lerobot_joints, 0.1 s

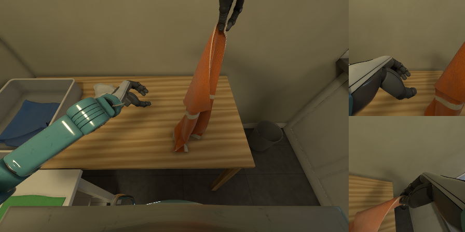R joints 106 24 -82 94 62 -107 98, 529 -132 570, 11 2 -99, 82 -57 8, 0, tips 16 38 125, 22 51 126, 3 46 125. L joints 25 40 -44 126 9 -60 95, 467 102 352, 33 -62 -71, -93 -33 -14, 36, tips 15 -22 124, 21 -72 126, 4 -72 125. Torso joints 490. Base. Head 0 54. Camera 95 0 757, 58 0 -81, 0 -100 0
{"right_j1.pos": 106.3, "right_j2.pos": 24.3, "right_j3.pos": -82.3, "right_j4.pos": 94.3, "right_j5.pos": 61.7, "right_j6.pos": -107.0, "right_j7.pos": 97.5, "right_grip.pos": 0, "right_thumb_x.pos": 16.4, "right_thumb_y.pos": 38.1, "right_thumb_z.pos": 125.2, "right_index_x.pos": 22.3, "right_index_y.pos": 50.5, "right_index_z.pos": 125.8, "right_middle_x.pos": 2.9, "right_middle_y.pos": 46.3, "right_middle_z.pos": 124.8, "left_j1.pos": 25.2, "left_j2.pos": 40.1, "left_j3.pos": -44.2, "left_j4.pos": 126.4, "left_j5.pos": 8.7, "left_j6.pos": -60.4, "left_j7.pos": 94.8, "left_grip.pos": 37, "left_thumb_x.pos": 14.7, "left_thumb_y.pos": -21.6, "left_thumb_z.pos": 124.1, "left_index_x.pos": 20.9, "left_index_y.pos": -72.1, "left_index_z.pos": 125.5, "left_middle_x.pos": 3.9, "left_middle_y.pos": -72.5, "left_middle_z.pos": 125.4, "t1.pos": 490.2, "forward.pos": 0.0, "left.pos": 0.0, "turn_left.pos": 0.0, "pan.pos": 0.0, "tilt.pos": 54.4}

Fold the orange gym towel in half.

{"right_j1.pos": 108.9, "right_j2.pos": 22.5, "right_j3.pos": -86.1, "right_j4.pos": 92.0, "right_j5.pos": 63.9, "right_j6.pos": -108.2, "right_j7.pos": 103.2, "right_grip.pos": 0, "right_thumb_x.pos": 18.6, "right_thumb_y.pos": 69.6, "right_thumb_z.pos": 110.6, "right_index_x.pos": 18.8, "right_index_y.pos": 28.9, "right_index_z.pos": 115.4, "right_middle_x.pos": 5.1, "right_middle_y.pos": 38.0, "right_middle_z.pos": 119.6, "left_j1.pos": 24.0, "left_j2.pos": 36.2, "left_j3.pos": -43.7, "left_j4.pos": 127.5, "left_j5.pos": 4.9, "left_j6.pos": -67.4, "left_j7.pos": 98.7, "left_grip.pos": 37, "left_thumb_x.pos": 14.9, "left_thumb_y.pos": -21.8, "left_thumb_z.pos": 124.2, "left_index_x.pos": 20.9, "left_index_y.pos": -72.3, "left_index_z.pos": 125.6, "left_middle_x.pos": 3.9, "left_middle_y.pos": -72.7, "left_middle_z.pos": 125.5, "t1.pos": 491.1, "forward.pos": -0.1, "left.pos": 0.0, "turn_left.pos": 0.0, "pan.pos": 0.0, "tilt.pos": 54.3}
